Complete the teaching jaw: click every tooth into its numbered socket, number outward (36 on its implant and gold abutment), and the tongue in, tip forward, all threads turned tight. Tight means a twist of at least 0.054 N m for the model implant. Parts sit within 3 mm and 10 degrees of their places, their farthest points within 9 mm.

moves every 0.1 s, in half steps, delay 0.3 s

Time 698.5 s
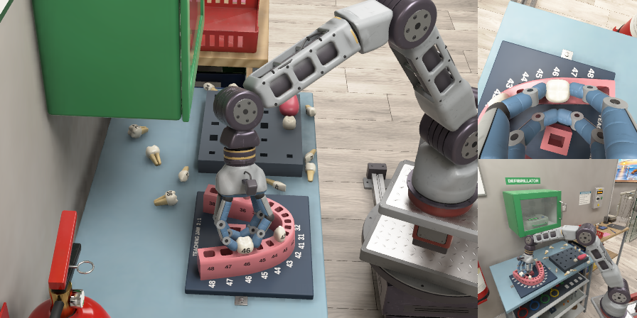C537 R509757531506592460403495474024t520481646i518521646m482505640r482495640e583674602

R498500499t500499500i500500501m500501500r500499500
R498498499i500501500
R500498500t500500499m500500499
R500498500i500501499r500500499
Rt500497500i500504500m500504501r500496501
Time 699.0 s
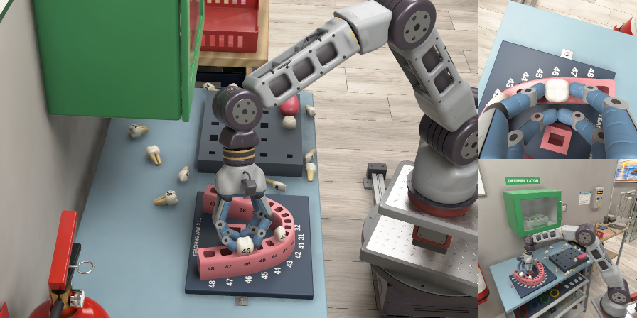C537 R509756531507592462403496475029t519478646i518523647m482507641r482493641e583674602

Rt500492501i500507500m500515504r500485504
Rt499492501i500505500m500517505r500483505
R500490500t499496501i500502500m500515504r500485504
R500468500t499500500m500509502r500491502
R491456511502492510500m500506501r500495501
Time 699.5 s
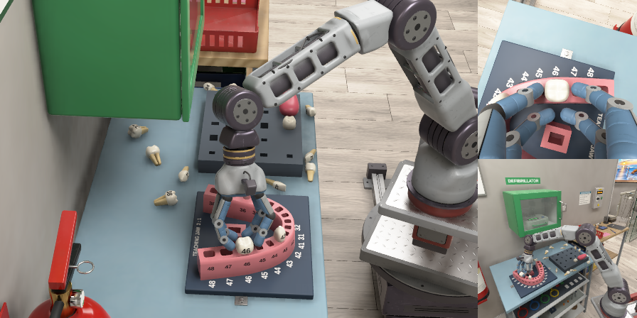C537 R509756531506592462403496475042t519471646i518529647m482518644r482482644e583674602

R475460535506474526500
R458468558510456543500r500498500
R449474576516444556500
R444480583522440561500
R444484583529438560500r500499500
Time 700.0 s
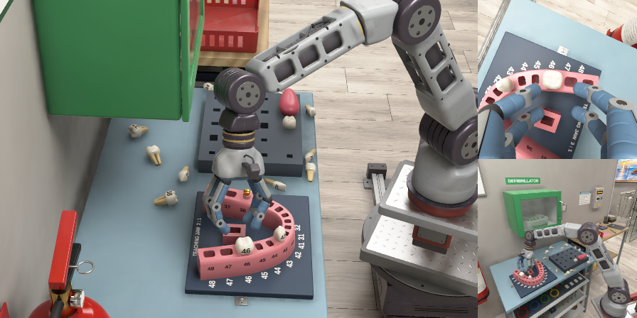C537 R504747538496594466412481458042t518471647i518529647m482528647r482473647e587671605

R444492583536438560500
R447498582541438558500
R450510579546440556500
R451532575548444552500
R458550569546454545500
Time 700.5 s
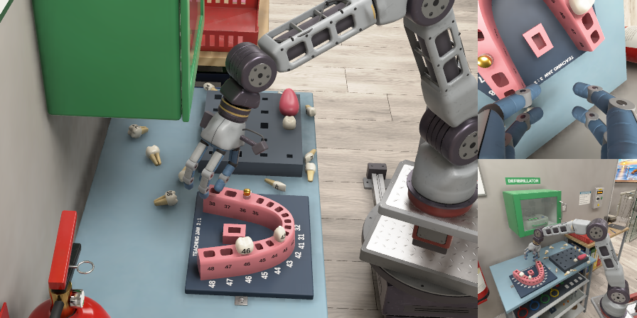C537 R488744560461589478468464412042t518471646i518529647m482528647r482471646e595665614

R466562555541464537500
R478560536529474525500
R490552520516486513500
R497534507
R500518500
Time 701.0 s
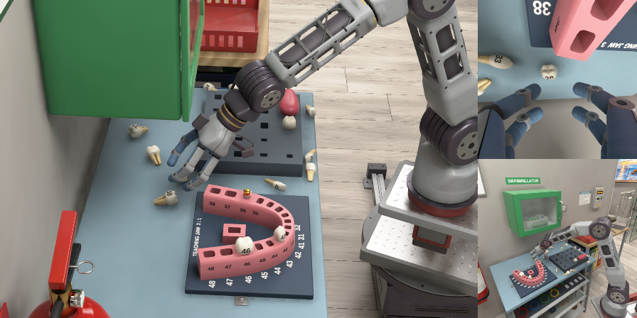C537 R477756576436576488515497401042t518471646i518529647m482528647r482471646e595665616

hold
R500500500
hold
R496504500
R490512498
R486518496
